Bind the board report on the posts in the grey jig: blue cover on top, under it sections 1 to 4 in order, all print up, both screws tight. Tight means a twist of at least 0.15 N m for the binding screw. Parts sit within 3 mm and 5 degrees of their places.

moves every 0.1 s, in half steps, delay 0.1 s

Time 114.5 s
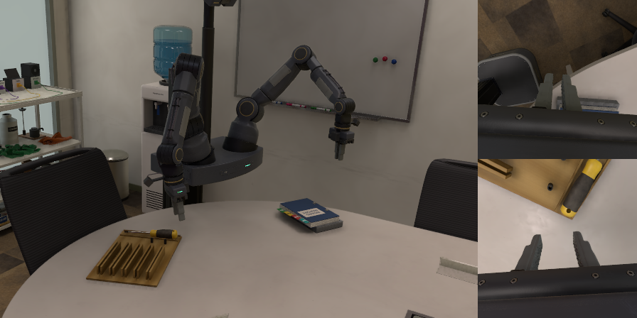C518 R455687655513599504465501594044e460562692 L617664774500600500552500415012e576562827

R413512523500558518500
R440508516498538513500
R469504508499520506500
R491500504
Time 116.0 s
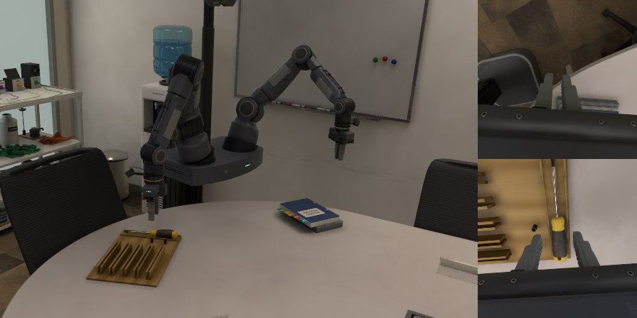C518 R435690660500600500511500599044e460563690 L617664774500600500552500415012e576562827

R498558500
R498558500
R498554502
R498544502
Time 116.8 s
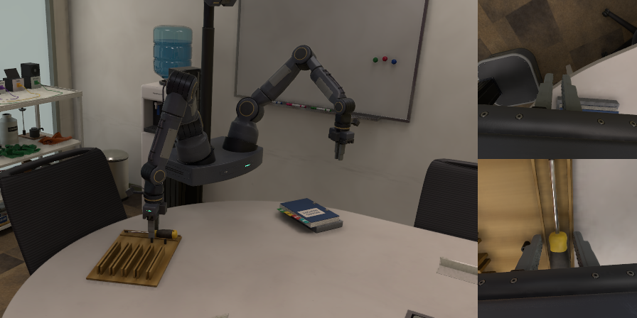C518 R435707660500600500511500599044e456575679 L617663774500600500552500415012e576562827

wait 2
R500498500500500500460
R500498502500500500460
R500498502500500500460
hold
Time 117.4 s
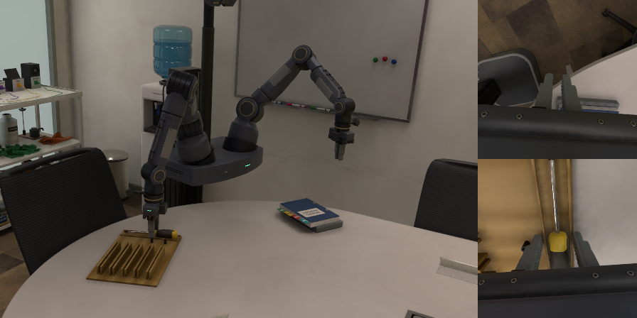C518 R435707661500600500511500599036e456575679 L617664774500600500552500415012e576562827

R498500500500500500471
hold
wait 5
R498476502 L496494491500484500540
R500450502 L492488479500466500500
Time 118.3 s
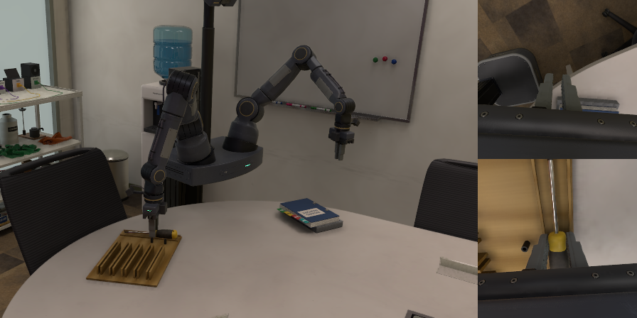C518 R435707660500600500511499599025e456575679 L617664774500600500552500415012e576562827

R514430508502500498500 L490482467500446500500
R533426514507502493500 L488480460500430500500
R570440527513504485500 L486476450500418500500
R603464539519504480500 L486474448500412500500
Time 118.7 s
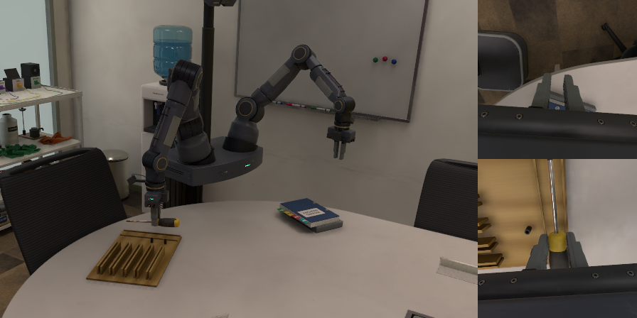C518 R438694662502600502512498599025e460566687 L615660767500600500580500440025e575561821

R623476545522504475500 L485474444498410500500
R627480544523504473500 L483474446498410500500
R627480546523504473500 L481474447500410500500
R627478546523504473500 L483474446500412500500
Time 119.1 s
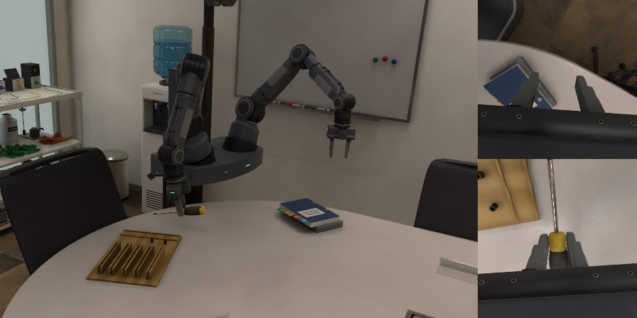C518 R459689669517598515513483598025e466561693 L613656757500600500600500492052e572560813

R630476548525504471500 L485474444500410500500
R629476546523504471500 L485474446500408500500
R629478544523504471500e526512497 L483474446500408500500
R625476545523504473500e529516492 L484474448500412500500
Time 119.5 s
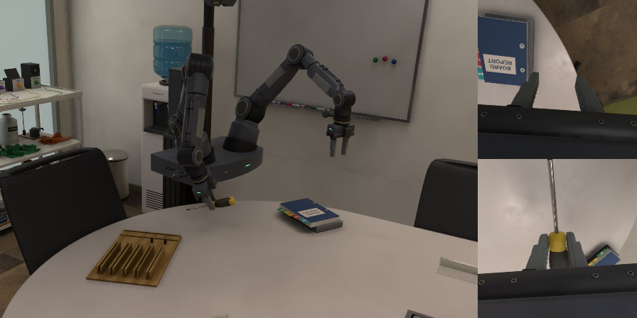C518 R490684680538587532510462592025e469561694 L609650743500600500578500562052e569559803

R627476544523506473500e526518489 L485472446498410500500
R629474544523506471500e528520486 L483472444498410498500
R629474544523506471500 L483474444500410500500
R625474543523504473500 L484476448500412500500
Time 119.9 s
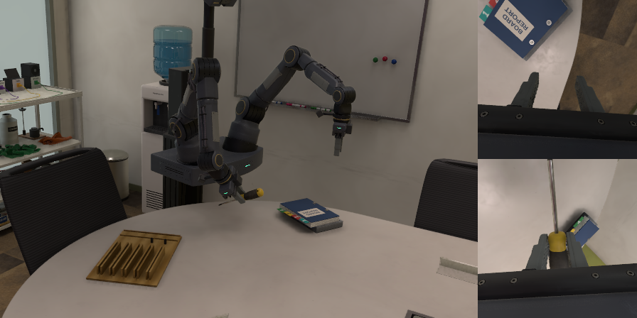C518 R517679689555571544504445583025e476565692 L606644731500600500524500597052e564560793

R625474543521504473500 L486478452500418500500
R627474543521504471500 L487478456500424500500
R624476541514504467500 L490482467498444500500
R624480539505502462500 L492488479498462498500
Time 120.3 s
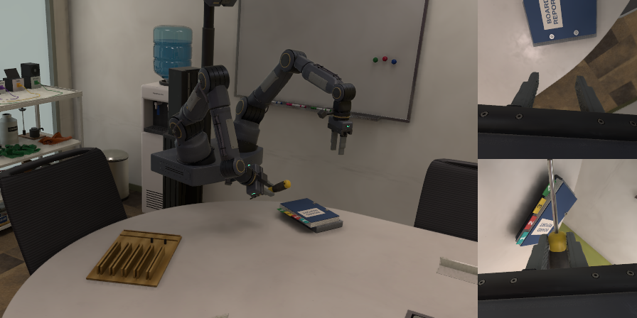C518 R545673698568551553494432573025e483571689 L603639720500600501463499593052e559562783

R626482541492498457500 L494494491500480500500
R624486539480494451500e551554490 L500498500500494500500
R622490539467494445500e556560495
R624492541456494439500e561566498
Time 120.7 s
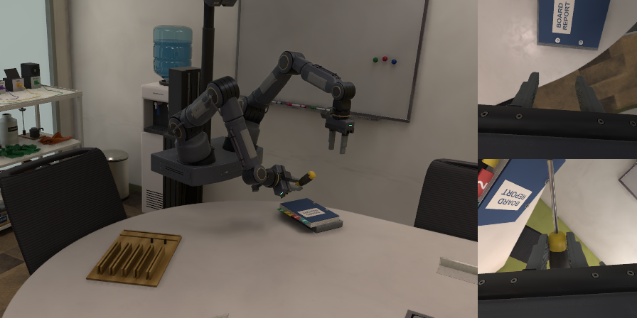C518 R568670706578533554476437574025e492581686 L602638717500600500447500585052e558563781

R616494539452494440500 L498498502
R600496533455494446500
R576496526463494456500
R550496517474496470500
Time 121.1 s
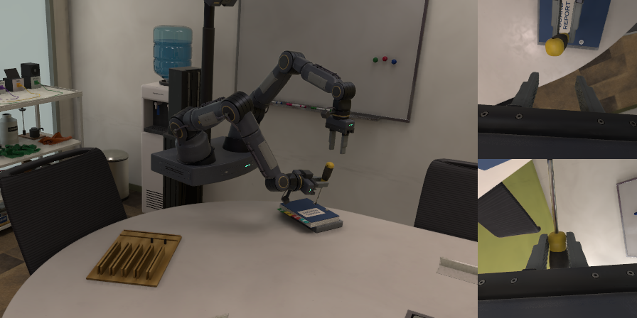C518 R596668715585512552450483585025e505595687 L602638717500600500447500585052e558563781

R526498507487500484500
hold
hold
hold
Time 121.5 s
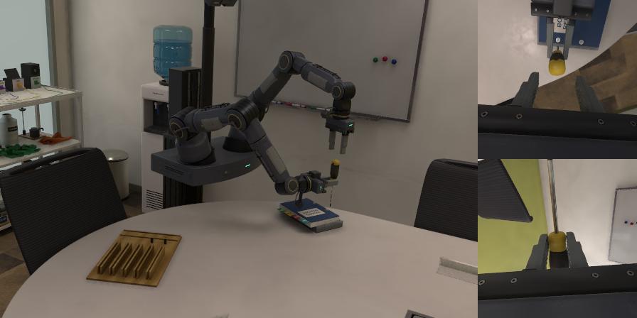C518 R603668718585506552448500585025e508600688 L602638717500600500448500585052e558563781

hold
R498500502
L498510502
L498530502
L498548502
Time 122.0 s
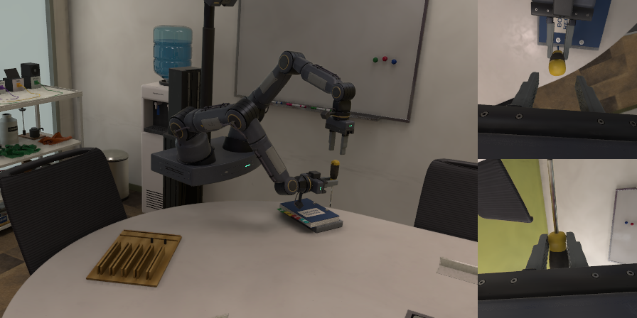C518 R603668718585506552448500585025e508600688 L602639717500600500448500585052e558563781

L498558500
L498562500
L500560502500500500500
L498558502
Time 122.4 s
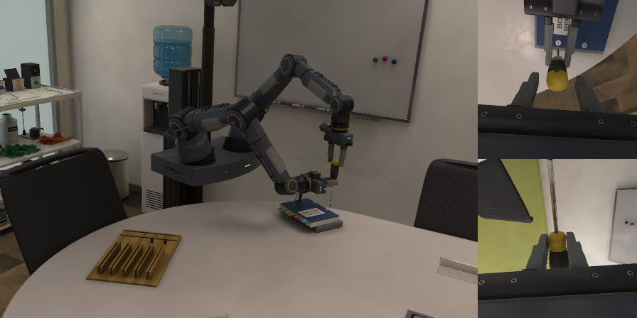C518 R603668718585506552448500585025e508600688 L602651717500600500448500585052e560566778

L498550500
L498534500
hold
hold
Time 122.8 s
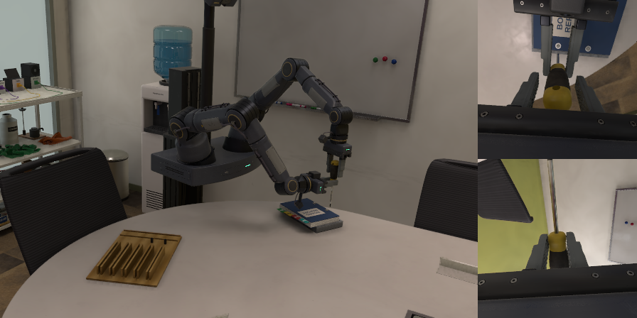C518 R603668718585506552448500585025e508600688 L602662717500600500448500585052e561569776

L498498502
hold
L498498502500500500460
L498498502500500500460
L498498502500500500460
L498498500500500500460
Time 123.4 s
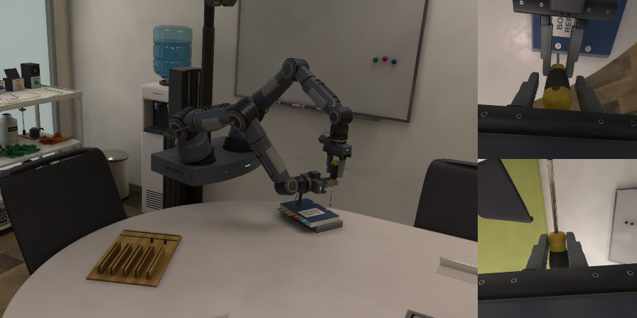C518 R603668718585506552448500585025e508600688 L602662717500600500448500585046e561569776

L498498500500500500468
hold
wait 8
R498498502500500500521 L498498500
hold
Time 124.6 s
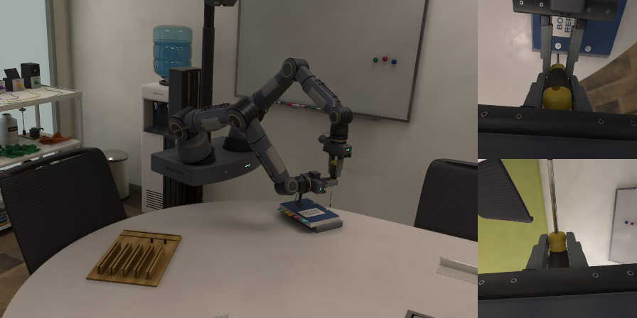C518 R603668717585506552448500585025e508600688 L602662717500600500448500585031e561569776

hold
hold
hold
hold
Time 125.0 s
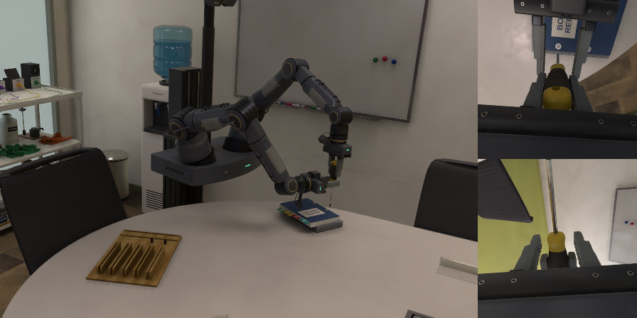C518 R603668718585506552448499585046e508600688 L602662717500600500448500585031e561570776

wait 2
R482498489
R464498481498500500500
R446512476494500509500
R442534483488498521500
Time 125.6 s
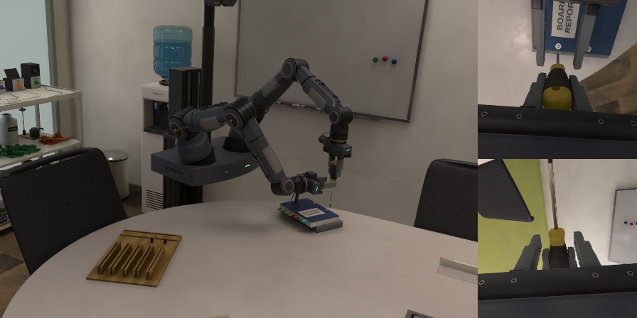C518 R599668715585507552448500585046e506598686 L602662717500600500448500585031e561570776

R443570499477498537500e502464520
R450598514467500551500e524464540
R459596518469500549500e531470545
R466580515474500542500
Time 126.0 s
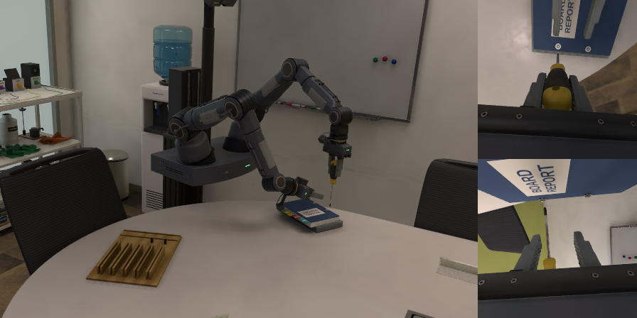C518 R586685715578541548448500585046e506591690 L602662717500600500448500585031e561570776

R477554509483500528500
R487534505491500516500
R493522503
R498516502
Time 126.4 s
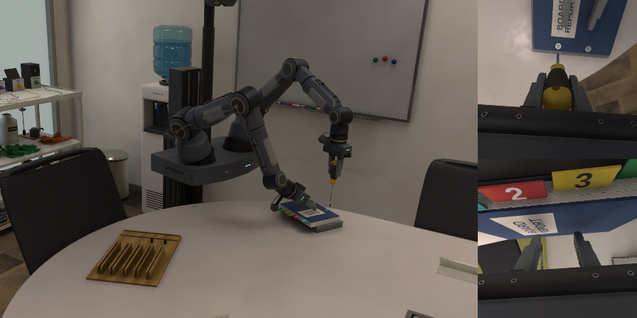C518 R582696716569559543448500585046e510589696 L602662717500600500448500585031e561570775

R500508502
hold
hold
R496506501498500502500
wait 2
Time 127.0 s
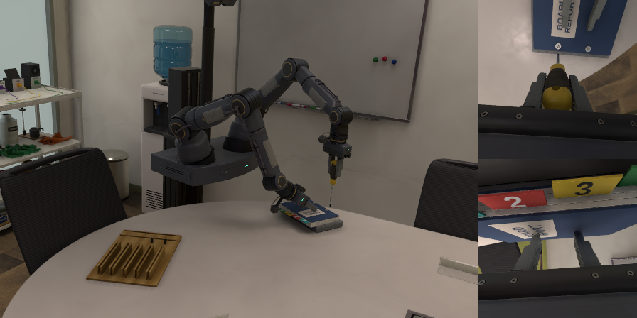C518 R582697716569558543447500585046e511590695 L602662717500600500448500585031e561570775

hold
L494500499500456500500
R498506502 L487500496500410500500
L482500493500394498500
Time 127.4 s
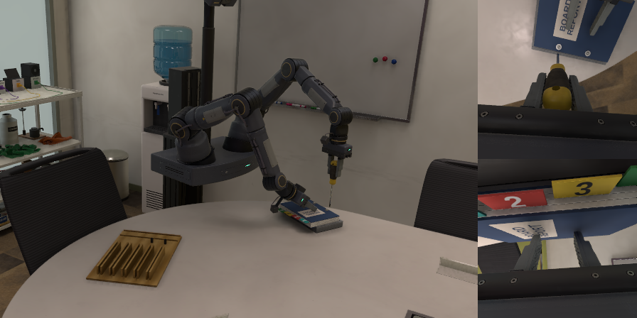C518 R582697716569558543447500585046e511590695 L601662717500600500431500572031e561570775

L482500493500390498500
L487500494500390500500
L493502497500396500500
L496504501500416500500
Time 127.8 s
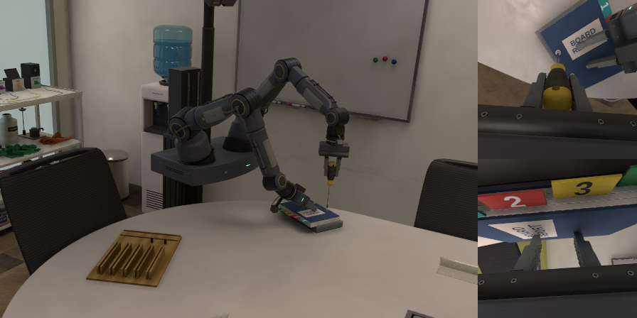C518 R582697716569558543447500585046e511590695 L598662715500600500400500500031e553569770

L496504503498438500500
L498502502500468500500
L498500500500488500500
hold
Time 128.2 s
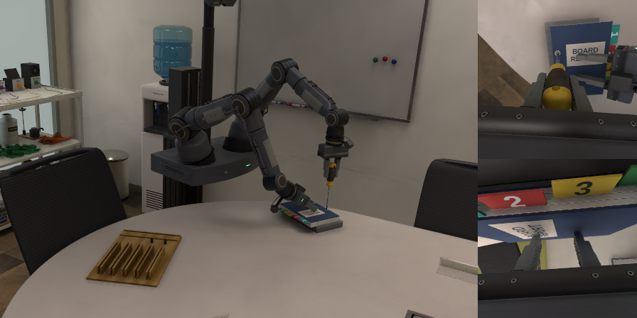C518 R582697716569558543447500585046e511590695 L598664715500600500407500462031e550570767

hold
L498498502500508498500
L502502502500540500500
L502504500500574500500
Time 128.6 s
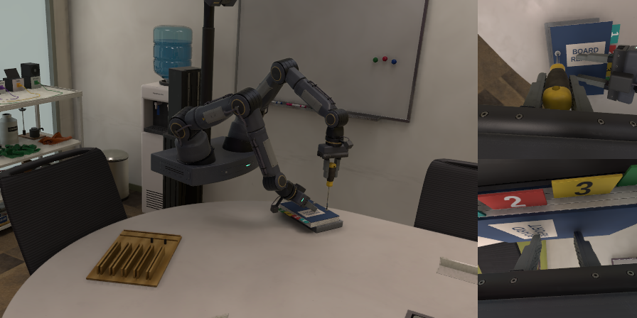C518 R582697716569558543447500585046e511590695 L598664715500600500405500467031e550570767

L500506500500590500500
L500506500498594500500
L500508500498594500500
L500506500498594500500
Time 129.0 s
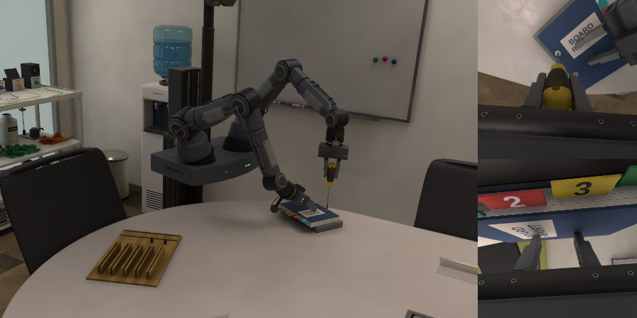C518 R582697716569558543447500585046e511590695 L598664715500600501405500532031e554570769

L500506500498594500500
L498504500498596500500
L498506500498596500500
L498506498500596500500
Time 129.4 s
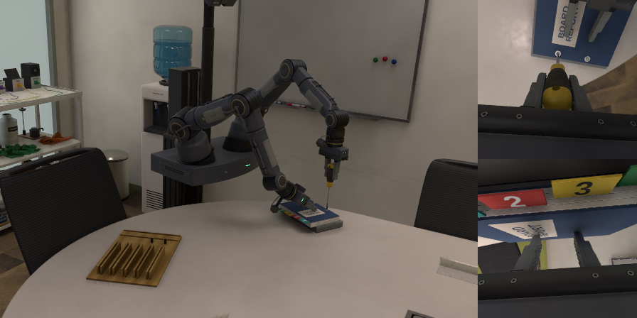C518 R582697716569558543447500585046e511590695 L598664715501600500447500585031e559570773

L500506498500594502500
L500506498500594502500
L496506503498594500500
L496506503498596500500
